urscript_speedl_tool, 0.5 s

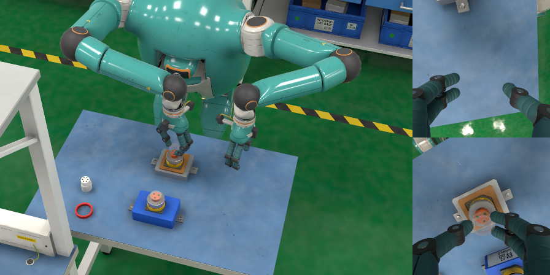R -44 1367 1202, 0 100 0, 80 0 -61, 23, tips 0 -19 144, 12 20 146, -12 21 146. L 149 1353 1161, 1 100 0, 50 0 87, 60, tips 0 39 146, 12 -38 147, -12 -38 147. Base. Camera 2263, 3 74 67, 100 -4 0

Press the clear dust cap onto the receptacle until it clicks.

speedl(in_tool([0.003, -0.003, 0.012, -0.04, 0.00, 0.00]), a=5) # right
rq_move(238) # right
set_thumb([0.000, 0.000, 0.000]) # right
set_index([0.000, 0.000, 0.000]) # right
set_middle([0.000, 0.000, 0.000]) # right
speedl(in_tool([0.000, 0.000, 0.000, 0.00, 0.00, 0.00]), a=5) # left
rq_move(133) # left
set_thumb([0.000, 0.000, 0.000]) # left
set_index([0.000, 0.000, 0.000]) # left
set_middle([0.000, 0.000, 0.000]) # left
set_base([0.000, 0.000, 0.000])
